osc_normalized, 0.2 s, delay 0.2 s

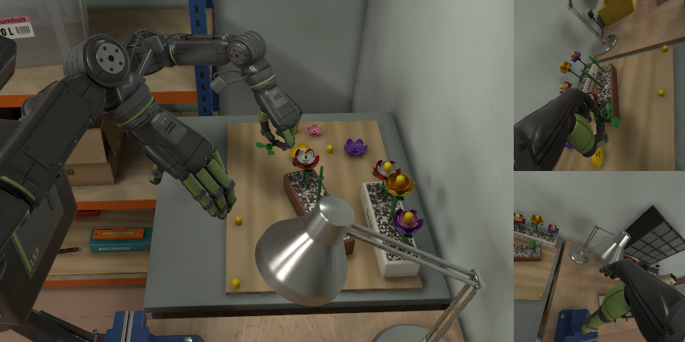R 401 -50 396, 0 0 -100, 97 -25 0, 96, tips 15 -12 123, 21 106 124, 4 106 125, -13 107 122, -28 104 102. L 492 346 137, 2 3 -100, -78 62 1, 3, tips 18 -33 106, 19 -58 108, 6 -44 68, -10 -41 60, -21 -41 54. Base. Camera 567 -610 998, -9 71 -70, 99 13 0

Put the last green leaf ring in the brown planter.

[0.000, 0.000, 0.000, 0.000, 0.000, 0.000, -1.00, 0.000, 0.000, 0.000, 0.000, 0.000, 0.000, 0.000, 0.000, 0.000, 0.000, 0.000, 0.000, 0.000, 0.000, 0.000, 0.175, -0.126, 0.162, 0.035, -0.027, 0.060, 1.00, 0.000, 0.000, 0.000, 0.000, 0.000, 0.000, 0.000, 0.000, 0.000, 0.000, 0.000, 0.000, 0.000, 0.000, 0.000, 0.000, 0.000, 0.000]
